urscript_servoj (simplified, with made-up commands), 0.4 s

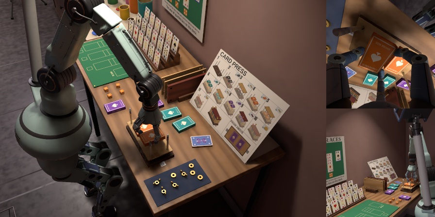R joints 53 16 118 12 41 -151, 233 -331 91, -1 1 -100, 1 100 1, 70, tips 0 -48 146, 34 21 146, -34 21 146. Torso joints 227. Base. Camera -105 -1112 1079, 32 63 -71, 89 -45 0
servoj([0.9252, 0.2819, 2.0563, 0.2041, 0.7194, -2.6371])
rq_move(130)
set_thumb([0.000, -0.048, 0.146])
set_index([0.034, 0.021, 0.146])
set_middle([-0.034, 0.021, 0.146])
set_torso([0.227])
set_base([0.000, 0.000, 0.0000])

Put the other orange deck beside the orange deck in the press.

servoj([0.9226, 0.2919, 2.0570, 0.2056, 0.7071, -2.6373])
rq_move(158)
set_thumb([0.000, -0.034, 0.145])
set_index([0.034, 0.012, 0.145])
set_middle([-0.033, 0.012, 0.145])
